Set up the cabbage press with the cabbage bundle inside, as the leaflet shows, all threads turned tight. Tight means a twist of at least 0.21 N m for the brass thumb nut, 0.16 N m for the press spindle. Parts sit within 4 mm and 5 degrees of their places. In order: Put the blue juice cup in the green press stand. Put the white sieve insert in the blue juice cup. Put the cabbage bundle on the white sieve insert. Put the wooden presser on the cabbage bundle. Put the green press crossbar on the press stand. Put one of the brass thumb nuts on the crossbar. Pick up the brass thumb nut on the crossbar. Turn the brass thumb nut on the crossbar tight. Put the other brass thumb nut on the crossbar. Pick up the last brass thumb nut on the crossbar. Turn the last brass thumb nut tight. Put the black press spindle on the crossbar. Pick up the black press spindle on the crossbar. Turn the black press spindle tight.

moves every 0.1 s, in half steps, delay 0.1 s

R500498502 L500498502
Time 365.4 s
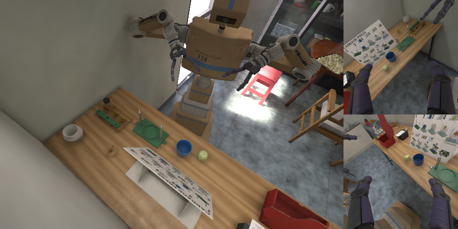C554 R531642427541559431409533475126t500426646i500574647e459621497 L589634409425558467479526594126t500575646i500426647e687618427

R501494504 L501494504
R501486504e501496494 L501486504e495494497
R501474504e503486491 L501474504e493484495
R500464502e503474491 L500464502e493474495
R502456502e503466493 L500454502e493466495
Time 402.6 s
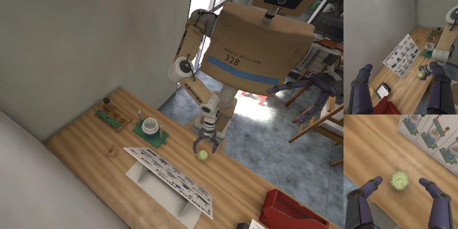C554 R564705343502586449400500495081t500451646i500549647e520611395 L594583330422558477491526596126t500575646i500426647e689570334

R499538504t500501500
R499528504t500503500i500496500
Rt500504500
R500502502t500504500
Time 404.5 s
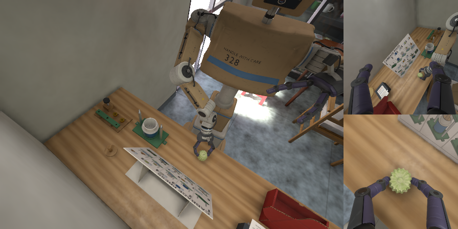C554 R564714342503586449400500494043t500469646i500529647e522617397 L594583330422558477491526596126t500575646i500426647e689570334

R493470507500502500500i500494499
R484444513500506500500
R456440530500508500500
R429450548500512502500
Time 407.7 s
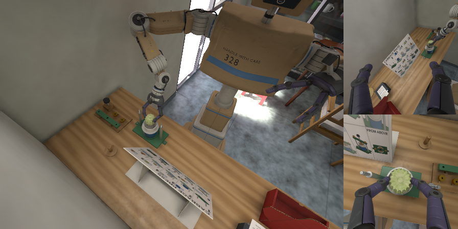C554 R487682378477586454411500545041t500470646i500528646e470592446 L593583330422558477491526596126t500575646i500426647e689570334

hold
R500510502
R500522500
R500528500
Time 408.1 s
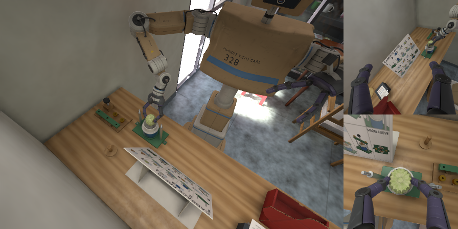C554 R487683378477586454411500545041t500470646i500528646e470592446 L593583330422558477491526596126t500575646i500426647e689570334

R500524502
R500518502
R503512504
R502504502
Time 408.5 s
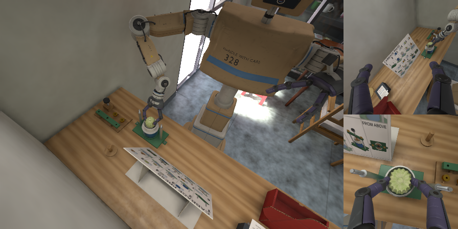C554 R487689378477586454411500545041t500470646i500528646e471596445 L593583330422558477491526596126t500575646i500426647e689570334

hold
hold
hold
hold
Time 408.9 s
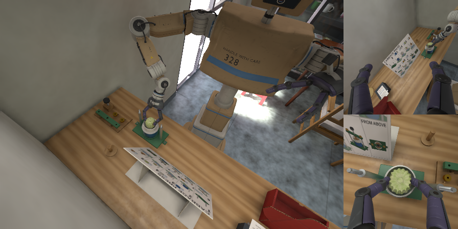C554 R487690378477586454411500545041t500470646i500528646e471596445 L593583330422558477491526596126t500575646i500426647e689570334

Rt500502499i500497499
Rt500496500i500504500
Rt500492500i500510500
Rt500492500i500510500
Rt500494500i500508500
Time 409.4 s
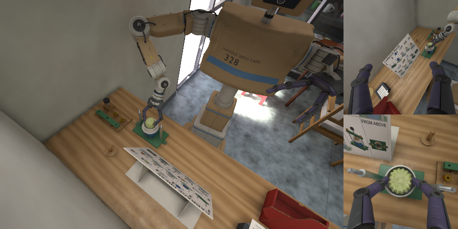C554 R487690378477586454411500545051t500465646i500532647e471596445 L593583330422558477491526596126t500575646i500426647e689570334

Rt500497500i500504500
hold
hold
hold
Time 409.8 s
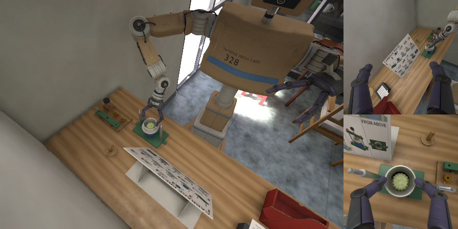C554 R487690378477586454411500545063t500460646i500539647e471596445 L593583330422558477491526596126t500575646i500426647e689570334

hold
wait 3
R500474500
R501448496500498500500
R501434480501496496500
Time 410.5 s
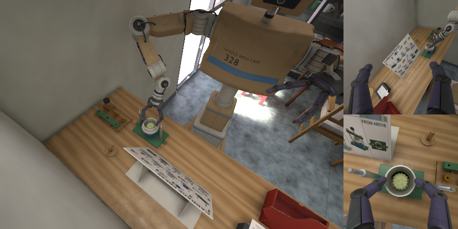C554 R487688378477586454410500544063t500460646i500539647e471595445 L593583330422558477491526596126t500575646i500426647e689570334

R501434457501494494500e502458477
R509458434501490496500
R521488419502490498500
R535514421500490500500
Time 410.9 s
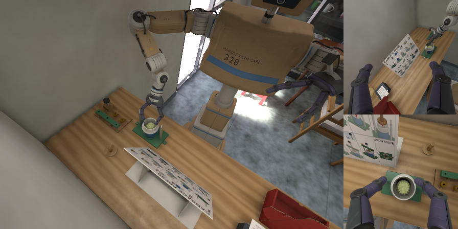C554 R487677370482587453409503540063t500460646i500539646e471588441 L593583331422558477491526596126t500575646i500426647e689570334

R543526432497494505500
R542524446495496507500
R535514456497496507500
R520504474
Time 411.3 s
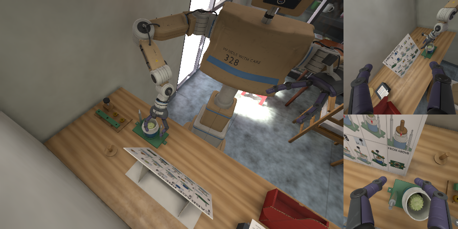C554 R495681355483586452407501536063t500460646i500539646e477592426 L593583330422558477491526596126t500575646i500426647e689570334

hold
hold
R501498504498500500500
hold
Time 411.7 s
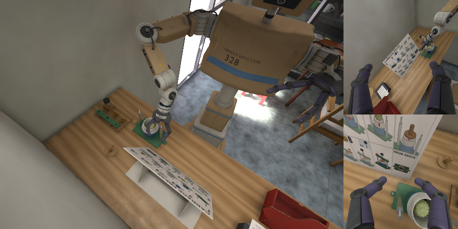C554 R497682351482586452406500535063t500460646i500539646e480593422 L593583330422558477491526596126t500575646i500426647e689570334

hold
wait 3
R498496502
hold
hold
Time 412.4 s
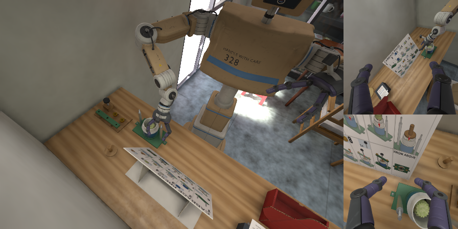C554 R497682351482585451406500535063t500460646i500539646e480593423 L593583330422558477491526596126t500575646i500426647e689570334

R501498504
hold
B502499498
B507496491
B514492482
B522487472
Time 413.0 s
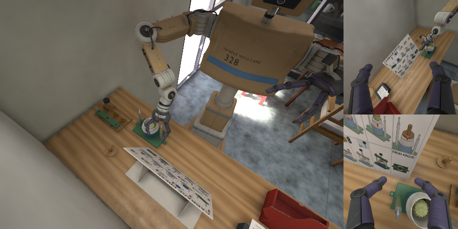C554 R495682352481585451407500536063t500460646i500539646e478593423 L592583330421558478492526596126t500575646i500426647e687570332

B529483464
B534480458
B538477452
B539476450
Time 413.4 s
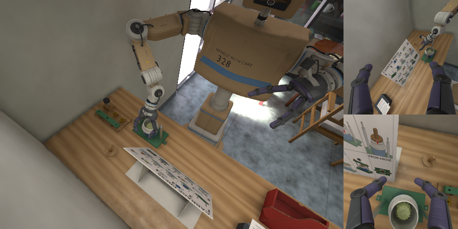C554 R476682356477585453410500544063t500460646i500539646e467593429 L570583324420558486502526597126t500575646i500426647e665570318

B541475449
B538476452
B535478455
B532481460
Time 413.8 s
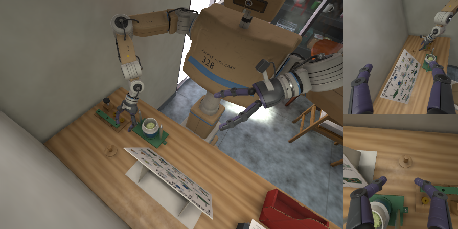C554 R450683365471585457418500557063t500460646i500539646e451593439 L538583321419558497515526595126t500575646i500426647e633570301

B526485468
B518489477
B510494487
R506494501
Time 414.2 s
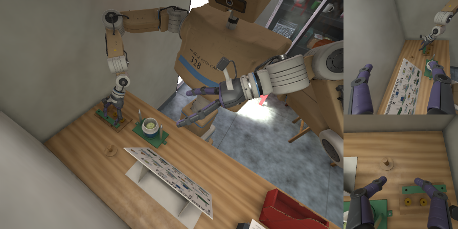C554 R433683374467585460423500564063t500460646i500539646e441593447 L516583321419558505524526593126t500575646i500426647e609570292

hold
hold
hold
hold
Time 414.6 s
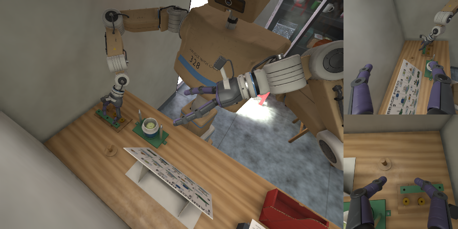C554 R433682375466585460424500565063t500460646i500539646e441593448 L516583322419558506525526593126t500575646i500426647e607570292

hold
hold
hold
hold
